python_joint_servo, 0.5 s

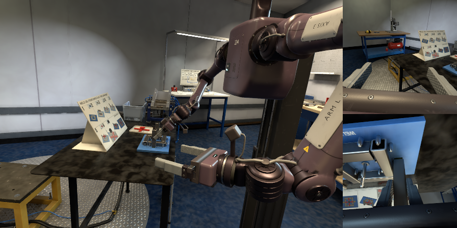R joints 23 64 -82 115 21 -51 73, 431 -231 84, 68 -5 -73, 7 100 0, 25. L joints -1 94 -79 109 67 29 -112, 366 348 249, 83 -56 -7, -56 -83 -4, 110. Torso joints 857. Base. Camera 401 795 462, -4 -97 -23, -100 3 7
right.servo_j([0.399, 1.111, -1.431, 2.015, 0.373, -0.899, 1.270])
right.gripper.move(0.025)
left.servo_j([-0.017, 1.637, -1.387, 1.896, 1.174, 0.498, -1.947])
left.gripper.move(0.110)
torso.move(0.857)
base.move(0.000, 0.000, 0.000)

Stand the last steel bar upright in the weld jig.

right.servo_j([0.426, 1.090, -1.477, 1.980, 0.393, -0.887, 1.276])
right.gripper.move(0.000)
left.servo_j([-0.016, 1.636, -1.385, 1.895, 1.171, 0.497, -1.947])
